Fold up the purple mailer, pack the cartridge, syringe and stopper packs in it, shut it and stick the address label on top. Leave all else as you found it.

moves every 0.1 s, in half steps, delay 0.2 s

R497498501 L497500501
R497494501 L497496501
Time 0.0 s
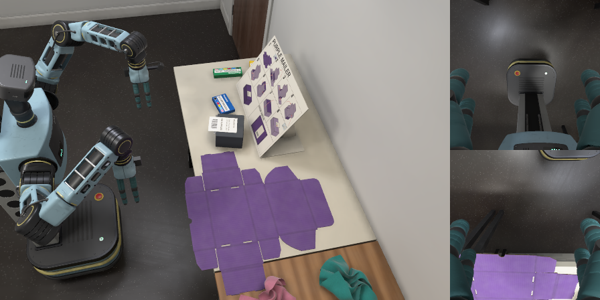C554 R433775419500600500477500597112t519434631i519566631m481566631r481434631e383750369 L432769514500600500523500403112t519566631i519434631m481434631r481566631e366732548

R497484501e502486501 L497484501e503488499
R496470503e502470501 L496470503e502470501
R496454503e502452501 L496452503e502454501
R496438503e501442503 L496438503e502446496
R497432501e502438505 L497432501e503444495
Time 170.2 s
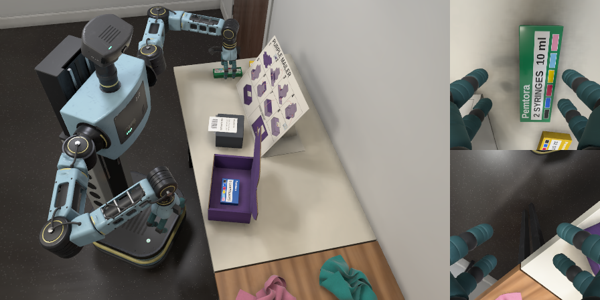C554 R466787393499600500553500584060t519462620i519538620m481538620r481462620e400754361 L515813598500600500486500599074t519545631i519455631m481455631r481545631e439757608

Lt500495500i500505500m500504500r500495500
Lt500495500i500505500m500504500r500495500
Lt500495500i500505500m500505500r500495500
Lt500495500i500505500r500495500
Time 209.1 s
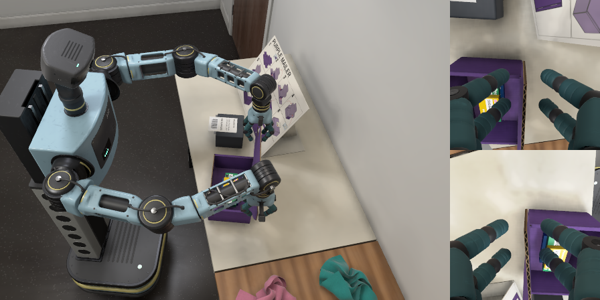C554 R537780401501600509400501500029t519477631i519522631m481522631r481478631e464738372 L540781476501600491600498498028t519522631i519478631m481478631r481522631e474735520

Rt500504500i500495500m500495500r500505500 Lt500495500i500505500m500505500
Rt500504500i500495500m500495500r500505500 Lt500495500i500505500m500505500r500495500
Rt500504500i500495500m500495500r500505500 Lt500495500i500505500m500505500r500495500
Rt500504500i500495500m500495500r500505500 Lt500495500i500505500m500505500
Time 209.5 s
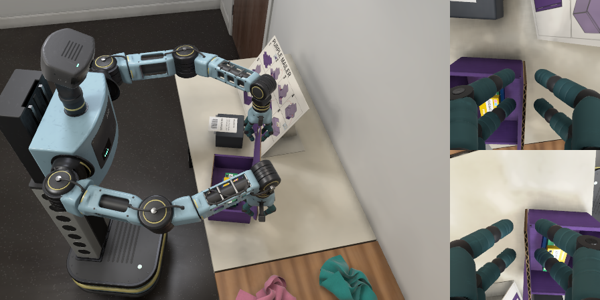C554 R537780401501600509400501500020t519481631i519518631m481518631r481482631e464738372 L540781476501600491600498498018t519517631i519483631m481483631r481518631e474735520

Rt500504500i500495500m500495500r500505500 Lt500495500i500505500m500505500r500495500
Rt500504500i500495500m500495500r500505500 Lt500495500i500505500m500505500r500495500
Rt500504500i500495500m500494500r500505500 Lt500495500i500505500m500505500
Rt500504500i500495500m500499500r500505500 Lt500495500i500505500m500505500r500495500
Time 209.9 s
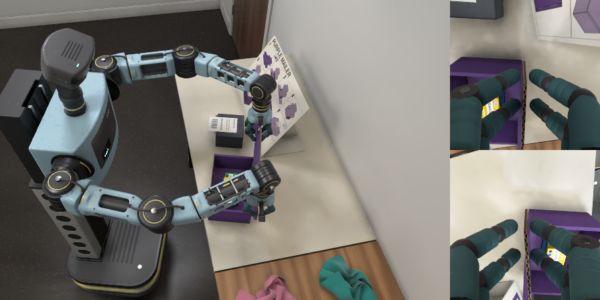C554 R537780401501600509400501500010t519486631i519512631m481513631r481488631e464738372 L540781476501600491600498498007t519511631i519488631m481488631r481513631e474735520

Rt500504500i500495500r500505500 Lt500500499i500505500m500500499r500495500
Rt500504500 Lt500500499i500500499m500500499r500495500
Rt500502499i500496498m500494498r500504498 Lt500495498i500506497m500507497r500497498
Rt500505497i500489494m500487495r500509495 Lt500490497i500511495m500514495r500492496
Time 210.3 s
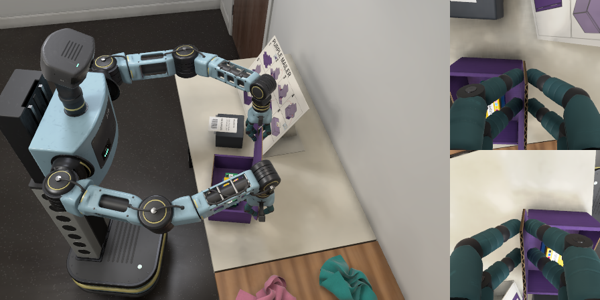C554 R537780401501600509400501500001t519490631i519507631m481510632r481492631e464738372 L540780476501600491600498498000t519508632i519492632m481491632r481508631e474735520

Rt500508496i500484491m500482492r500514492 Lt500487495i500517492m500519492r500487493
Rt500509496r500515492 Lr500486492
Rt500509496 Li500517491
hold
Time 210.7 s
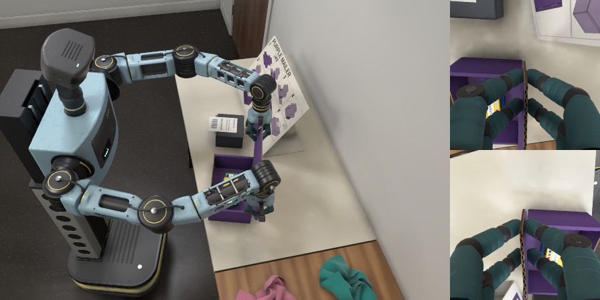C554 R537780401501600509400501500000t519491630i519506631m481508631r481494631e464738372 L540781476501600491600499498000t519507631i519492631m481492631r481507631e474735520

hold
R494498499499506502500 L493498501499492502500
R489498499500516504500 L491498500499484506500
R482498500500530509500 L485498499499470511500
R478500500501544512500 L481498498498458513500
R474500503502554514500 L478498496497448514500
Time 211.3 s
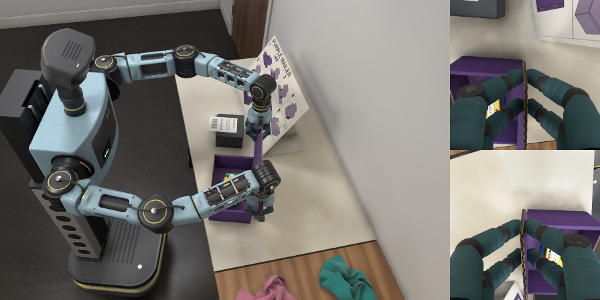C554 R536780401500600509400500503000t519491630i519505630m481508631r481494631e464738372 L540781476501600491600500502000t519507631i519493631m481492631r481506630e474735520

R473500505502560514500e500502491 L476498495497442514500
R473500509505562513500e495504487 L476498495496440513500
R472502511505564512500e494504479 L475500492496440513500
R474502512506564510500e491510478 L475500488494440513500
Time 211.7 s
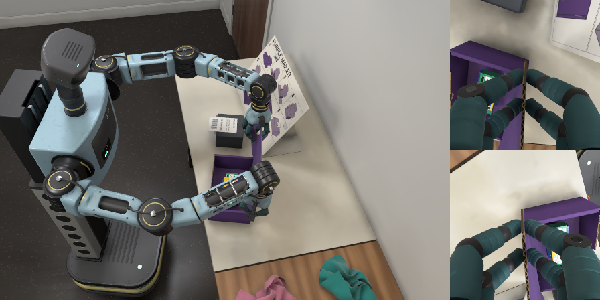C554 R533780401496599510405493531000t519491630i519505630m481508631r481494631e463739370 L537780475496599490596507527000t519507631i519493631m481492631r481506630e474736521

R475502515508564511500 L476500486492438512500e495504520
R477502515509564509500 L478500487491438509500
R478504518510564507500 L478502485490438506500
R479504521512562503500 L478502485488440505500
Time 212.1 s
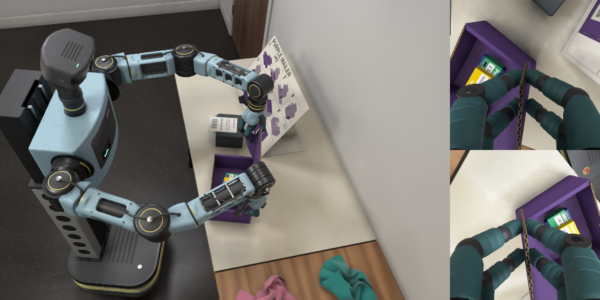C554 R529780403495599515423487562000t519492630i519505630m481508631r481494631e462740366 L533781474493599485580514558000t519506631i519493631m481492631r481506630e473737524

R481506522514562503500 L479502483487440505500
R482506523515562501500 L480504481486440502500
R481506524516564499500 L481504480484440501500
R483508525517562497500 L481504480483440498500
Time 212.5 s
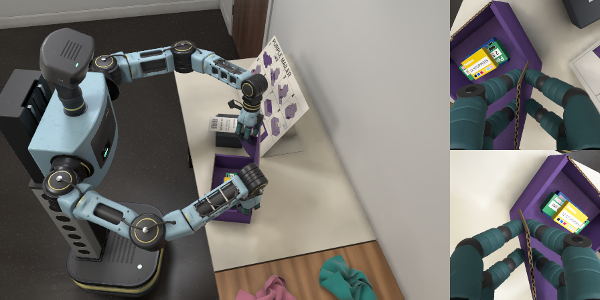C554 R526781405499598521450481585000t519492630i519506631m481508631r481494630e459743360 L530781471497597478555520581000t519506631i519492631m481492631r481506630e471738530

R485508526516562494500 L483506480482442496500
R485510526517560493500 L480508481481446493500m500517491r500487494e478510545
R483512525517554488500 L479510483481452489500e475510546
R476520522516540481500 L470518488484466483500e471512550
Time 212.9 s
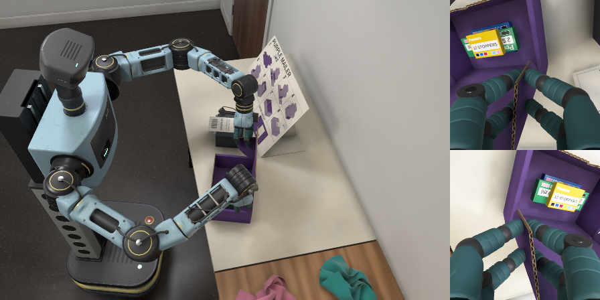C554 R523781409509596528483474595000t519492630i519506631m481508631r481494630e455747354 L527781468507595470526527593000t519506631i519492631m481492631r481506630e469740537

R470526516510524474500 L463526493487480476500e468514551
R462536510505510467500t500507497i500484491m500484492 L459536498492494467500
R458544508501498462500 L457542501496504462500
R458550504496490458500 L458548504499512462500
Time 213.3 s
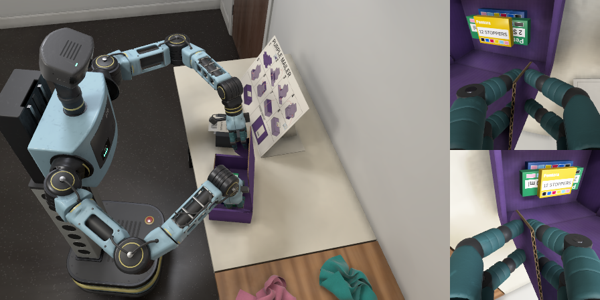C554 R520783412526591531505467594000t519492630i519506631m481508631r481494630e450751347 L524783466523591465507534594000t519506631i519492632m481492631r481506630e464742545

R462554504493484459500 L462550504503516462500
R468556502488480461500r500512494 L467550504507518463500r500489495
R472554502487480467500 L472548502508518466500
R479546501488482474500 L479540501508516475500
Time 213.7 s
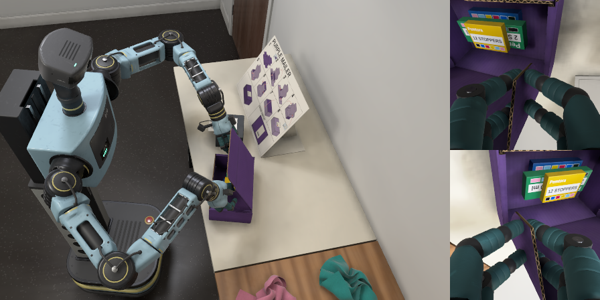C554 R514789413547583530496468595000t518492630i519507631m481508631r481495629e440755338 L518789466543583463518532593000t518506631i519491632m481492631r481506629e457745553

R485534504490486484500m500483492r500511497 L487530500506514483500
R490524502493490492500 Li500520490r500489497
Rt500505498i500482490
Ri500481490m500484492
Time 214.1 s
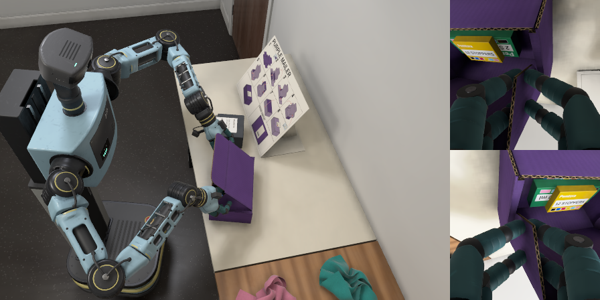C554 R511795412559575530483476595000t518494629i519508632m481508631r481495628e433758334 L514795467555575462530524592000t518506631i519491632m481493631r481506628e453748557

hold
L499506497503502504500
Rt500504498
R499508502r500511497
Ri500480489 L500504496
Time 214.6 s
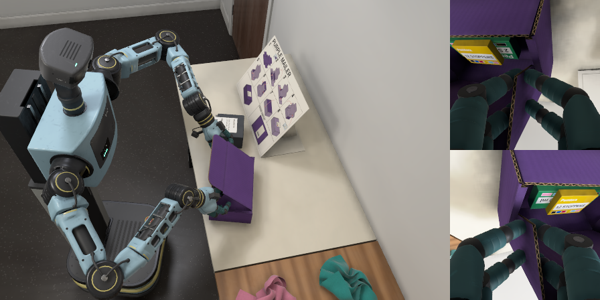C554 R510796412561574530481478595000t518494629i519508632m481508631r481494628e432758334 L514796467556574462532523592000t518506631i519491632m481493631r481507629e453749558

Lt500495498i500511495m500508497r500494499
Lt500499500i500499500m500499500r500500499
Lt500502500i500498500m500498500r500502500
R499508502 L501504498t500504500i500496500m500496500r500504500
Ri500480488 Lt500512499i500490498m500489499r500511501
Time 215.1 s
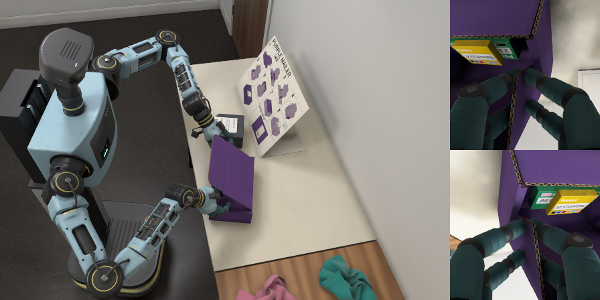C554 R510796413561574530481477596000t518494629i519508632m481507631r481494629e433758334 L514796467555574462532523592001t518506632i519490633m481492631r481508629e453749558

Rr500510497 Lt500513499i500490498m500490500r500515501
Ri500479488r500510498 Li500493498r500516501
Lt500504500i500498499r500506501
Lr500498501
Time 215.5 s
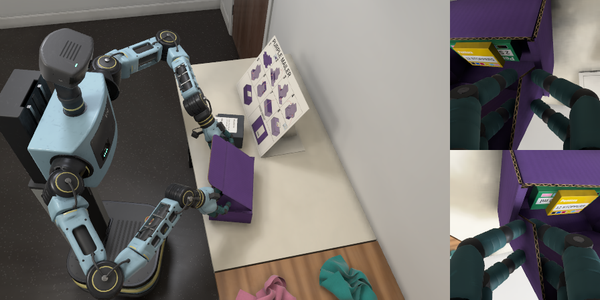C554 R510796413561574530481477595000t518494629i519508632m481508631r481494629e433758334 L514797467554575462532523592017t518516631i519483632m481485631r481517630e453749557

Lt500499500
Rt500504499 L493498501t500499500r500495500
L486492502
L474484503r500499500
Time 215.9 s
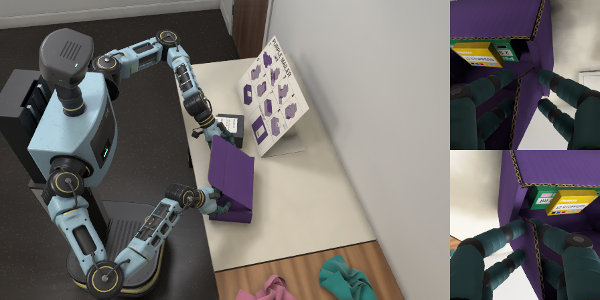C554 R510796413561574530481477595000t518494629i519508632m481508631r481494629e433758334 L514797467554575462532523592024t518520631i519480631m481481631r481522631e453749557

L462474504
L454468511
L456466523
L463468544
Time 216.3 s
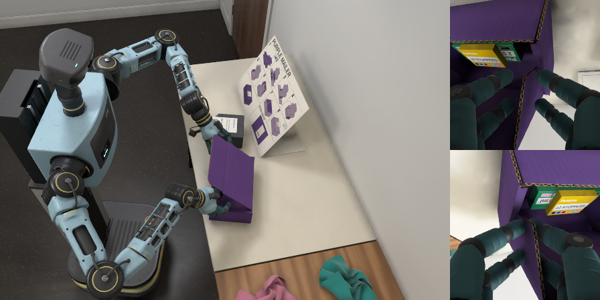C554 R510796413560574530481477595000t518494630i519508632m481508631r481494629e433758334 L511795467554575462532523592023t518519631i519480631m481481631r481519631e452748559

L474472567
L479464574503498504500
L481448566505496507500
L481424544510494512500
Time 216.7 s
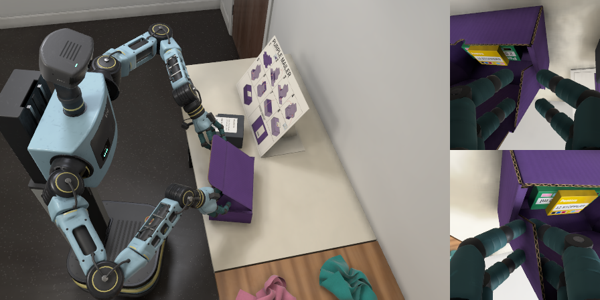C554 R510796413560574530481477595000t518494630i519508632m481508631r481494629e433758334 L504789475554575462532523592023t518519631i519480631m481481631r481519631e442745567

L477404520513492515500
L476392495515492519500e541454475
L476394475515490520500
L482406449516490521500
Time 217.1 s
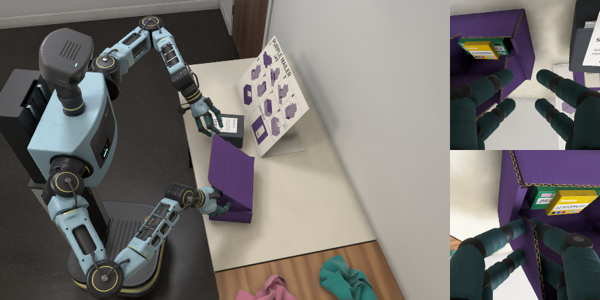C554 R510796413560574530481477595000t518494630i519508632m481508631r481494629e433758334 L501779482552579467528521594023t518519631i519480631m481481631r481519631e439741568

Rt500503498 L488424423516490521500
L494442399517490520500
L496462385517490520500
L495480378517488520500e587454358
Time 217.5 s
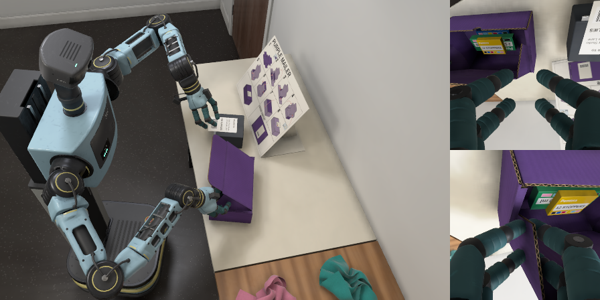C554 R510796413560574530481478596000t518494630i519508632m481507631r481494629e433758334 L498763476543587477521515597023t518519631i519480631m481481631r481519631e451733559

L494496375515488519500e569458353
Rt500503499 L493508377515490519500
L494514379514490516500
L497522392511492514500
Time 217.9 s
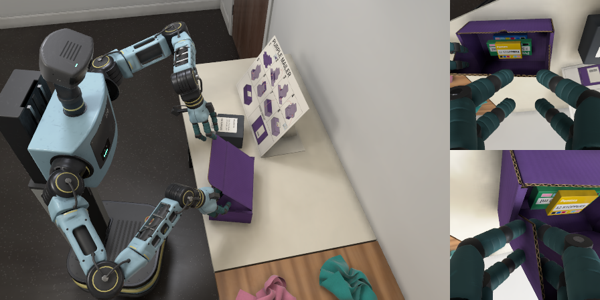C554 R510796413560574530481477595000t518494629i519508632m481508631r481494629e433758334 L497759456534593488513508599023t518519631i519480631m481481631r481519631e467725536

L498534412508494511500
L501542438504496506500
L504546464
L505540485
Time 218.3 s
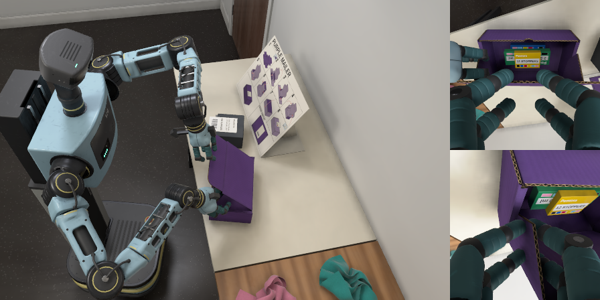C554 R510796413560574530481477595000t518494629i519508632m481508631r481494629e433758334 L496762438525597498508501600023t518519631i519480631m481481631r481519631e473723514

L506530496
hold
L502510501
hold
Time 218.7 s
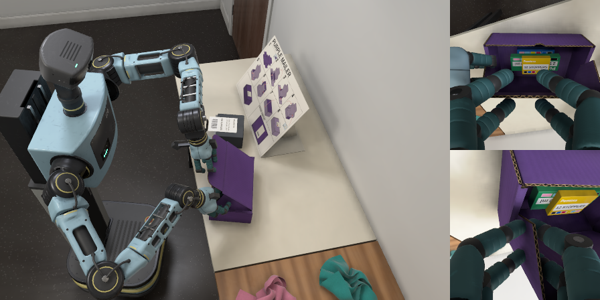C554 R510796413560574530481477595000t518494629i519508632m481508631r481494629e433758334 L497769433524597498507500600023t518519631i519480631m481481631r481519631e474725509

L499502502
hold
Lr500499500
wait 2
L500500504
L500502504
Rm500483491
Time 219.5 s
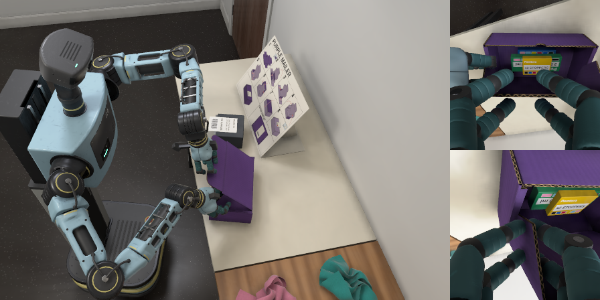C554 R510796413560574530481477595000t518494629i519508632m481508631r481494629e433758334 L497770433524597498507500600023t518519631i519480631m481481631r481519631e474726509

hold
Lr500500501
Lr500501501
hold
R499500502500500500500
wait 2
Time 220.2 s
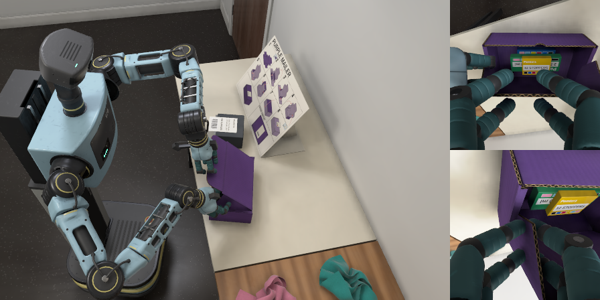C554 R510796413560574530481477595000t518494629i519508632m481508631r481494629e433758334 L498770433524597498507500600023t518519631i519480631m481481631r481518631e474726510

L499500502r500502500
R499498502500500500500
hold
hold
hold
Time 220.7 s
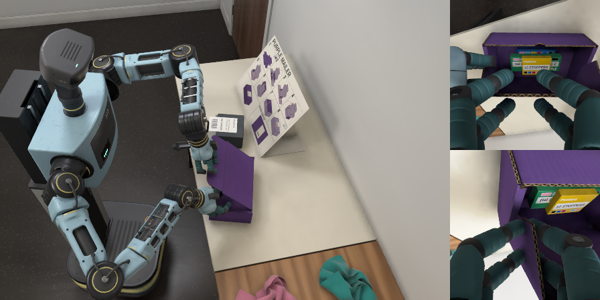C554 R510796413562573530481477595000t518493630i519508632m481508631r481494630e432758334 L498770433524597498507500600023t518519631i519480631m481481631r481518631e474726510

Rm500484492
R499502502498496504500t500502499i500490495m500492496r500505498
R499506502495494506500t500499500i500501500m500501500r500499500
R499508502t500497500i500502500m500502500r500497500 Lm500499500
R499508502497496505500t500495501i500504500m500504500r500495501
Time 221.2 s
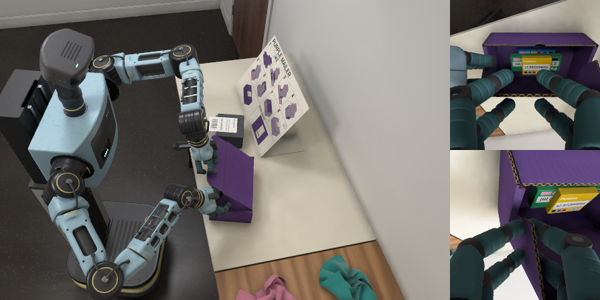C554 R510796413562573530482477595000t518493630i519508632m481508631r481494630e432759334 L498770433524597498507500600023t518519631i519480631m481481631r481519631e474726510

Rt500492501i500509499m500508500r500492501 Lr500499500
Rr500491501
Ri500505499m500505500r500494501
Rt500498501
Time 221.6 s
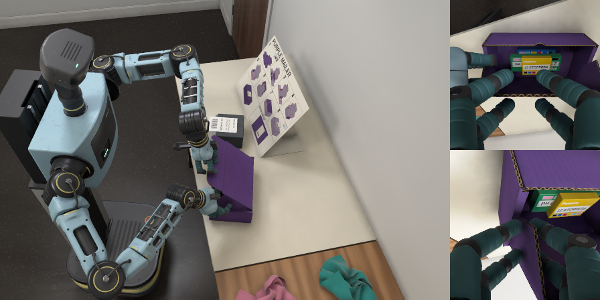C554 R510797413559575530480478595008t518488630i519513632m481512631r481489630e433758334 L498770433524597498507500600023t518519631i519480631m481481631r481519631e474726510

hold
Rt500499500 Lm500501500
R492496503
R486492502
R474484503
R462474504 Lr500501500
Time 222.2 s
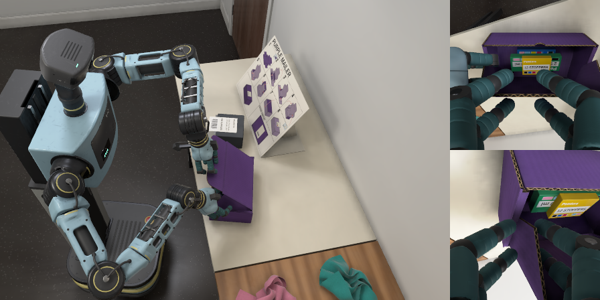C554 R510797413559575530480477595018t518483631i519517631m481517631r481483631e433758334 L498770433524597498507500600023t518519631i519480631m481481631r481519631e474726510

R455468500
R451466492
R457468470
R462474446 Lm500499500
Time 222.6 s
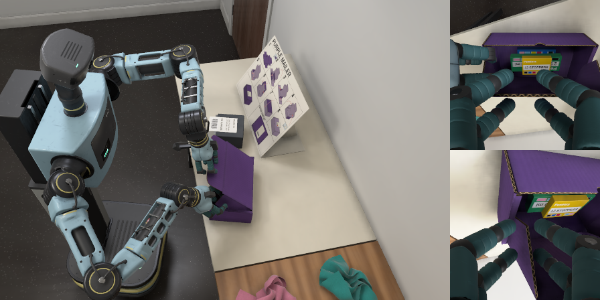C554 R505794413559575530480478595018t518483631i519517631m481517631r481483631e431757332 L498770433524597498507500600023t518519631i519480631m481481631r481519631e474726510

R479484434503500508500
R498496439511500519500
R529506463523502536500
R555518491535502551500
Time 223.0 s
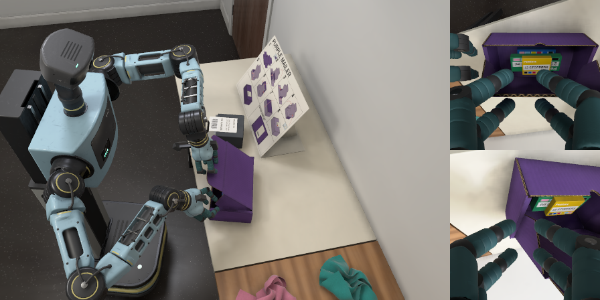C554 R499789405559575530480477595018t518483631i519518631m481517631r481483631e422752327 L498770433524597498507500600023t518519631i519480631m481481631r481519631e474726510

R573524515544502561500 Lr500499500
R578528527546502565500
R566524530541502558500
R548516525531502542500
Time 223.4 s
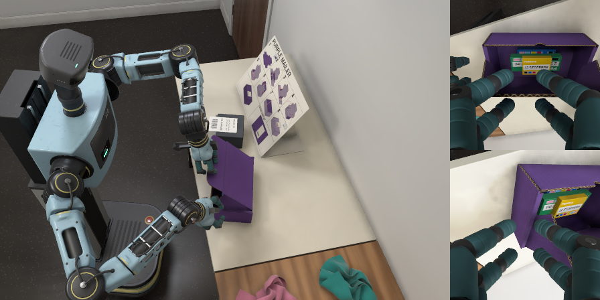C554 R506792402539582543489458590018t518483631i519518631m481517631r481483631e426753329 L498770433524597498507500600023t518519631i519480631m481481631r481520631e474726510

R528508516519502525500
hold
R503500504503500504500 Lm500501500
hold
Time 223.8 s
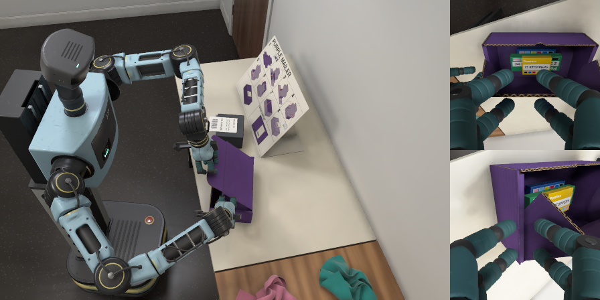C554 R515796406517579559504440580018t518483631i519517631m481517631r481483631e438758337 L498770433524597498507500600023t518519631i519480631m481480631r481519631e474726510

hold
hold
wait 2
R498500504
R500500504 Lr500501500
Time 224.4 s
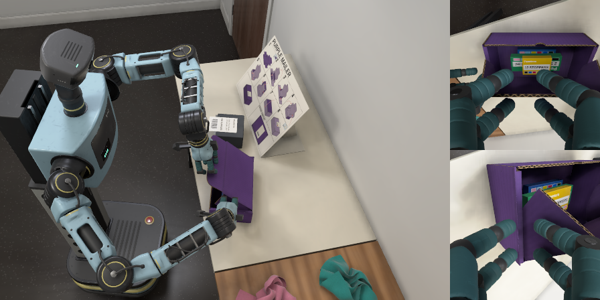C554 R515796406515579560505439579017t518483631i519517631m481517631r481483631e439758338 L498770433524597498507500600023t518519631i519480631m481481631r481519631e474726510

hold
Ri500501501
Lm500500501
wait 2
R498504504t500502500i500499500m500498500r500501500
R500512504t500507498i500488496m500488496r500512496
R502524505499500502500t500517492i500473486m500473486r500527486 Lr500499500
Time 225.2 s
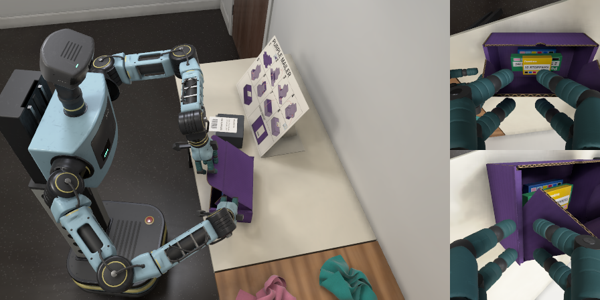C554 R515796406515579560505439579016t518483631i519516631m481517631r481483631e439758338 L498770433524597498507500600023t518519631i519480631m481481631r481520631e474726510

R503532504t500526486i500462474m500462474r500539474
R503534504i500470479m500470479r500531479 Lm500499500
R501530503500500500500t500493503i500508504m500506503r500494503
R499520502t500494503i500507504m500505503r500495503e503502504
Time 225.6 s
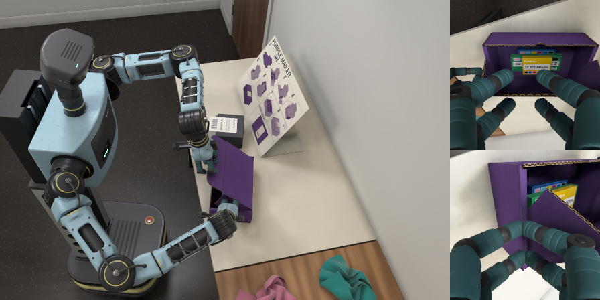C554 R516800407515579560505439579000t518493627i519502626m481505627r481495627e440759339 L498770433524597498507500600023t518519631i519480631m481481632r481519631e474726510

R499512502i500507503r500495502
R497506501t500496502i500509503m500507502r500493502 Lm500499499
Rt500498501i500509503m500505502r500494502
Rt500499501i500509504
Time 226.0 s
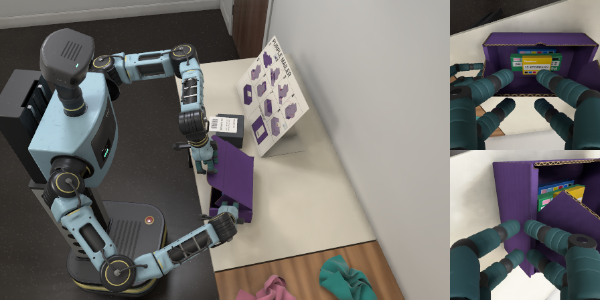C554 R516803407514579560505439579003t518487630i519507628m481509629r481491629e440760340 L498770433524597498507500600023t518519631i519480631m481481631r481519631e474726510

Rr500498501 Lm500499500
hold
Rt500501500
Ri500502501m500499500r500501500
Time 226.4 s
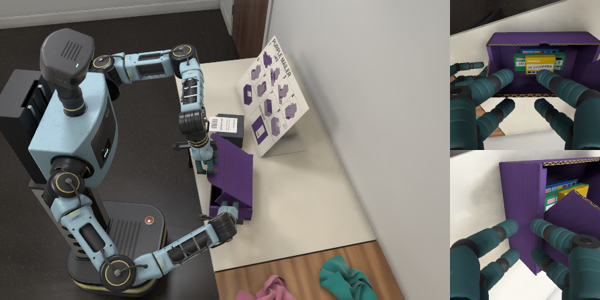C554 R516804407514579560505439579012t518486631i519514631m481514631r481486631e440760340 L498770433524597498507500600023t518519631i519480631m481481630r481519631e474726510

R499502502
R498508504 Lm500500501
R498512504i500501500
R498518504
R498518504i500499500
Ri500497500
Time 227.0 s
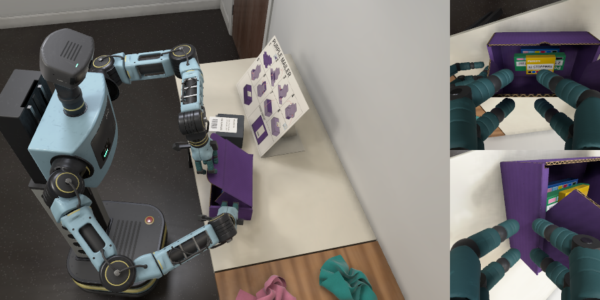C554 R516804407515579560505439579013t518487631i519516632m481513631r481487631e439760340 L498770433524597498507500600023t518519631i519480631m481481631r481519631e474726510

Ri500495500
Ri500494499
Ri500493499 Lm500499500
Ri500492499
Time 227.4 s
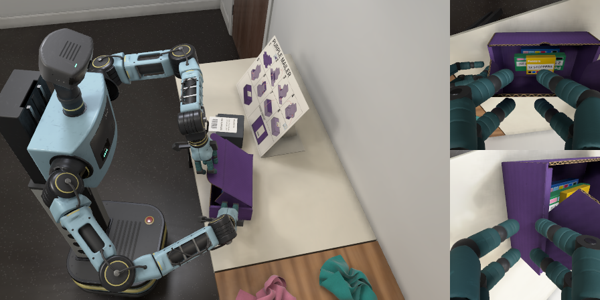C554 R516805406514578561505438578015t518487631i519518632m481513631r481487631e439761340 L498770433524597498507500600023t518519631i519480631m481481631r481519631e474726510

R499500502500500500500i500491499
R500502504497498501500i500490499
R500504509496496503500i500489499
R499500511496494505500i500490498
R498496508496492507500i500491498
R498490508496492507500
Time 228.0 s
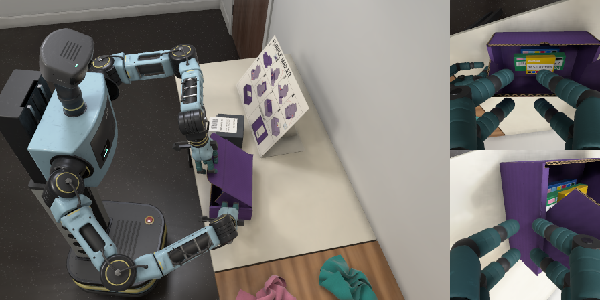C554 R516804407513578561505438578012t518487631i519515632m481513631r481487631e440761340 L498770433524597498507500600023t518519631i519480631m481480631r481519631e474726510

R498486508496490507500i500493498
R498484508497492505500
R498486508497494505500i500502500
R499492511i500506501
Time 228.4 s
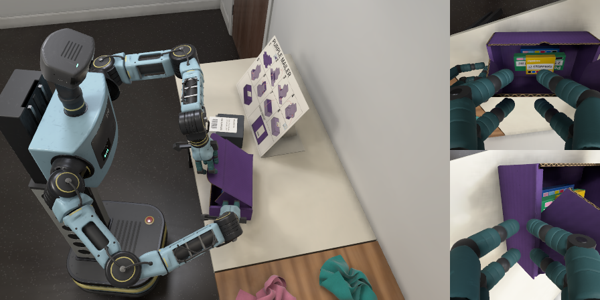C554 R516803408507579561504439579005t518487631i519508631m481513631r481487631e443760343 L498770433524597498507500600023t518519631i519480631m481481631r481519631e474726510

R497500510499498502500
R498508508
R497514505i500502500
R498516504 Lm500501500
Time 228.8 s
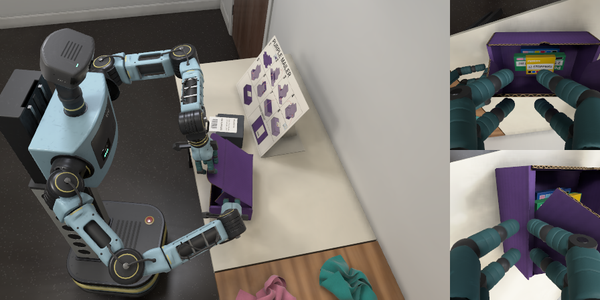C554 R516802409503580560504440580008t518487631i519511631m481513631r481487631e445760344 L498770433524597498507500600023t518519631i519480631m481481631r481519631e474726510

R498514504
R499510502
hold
hold
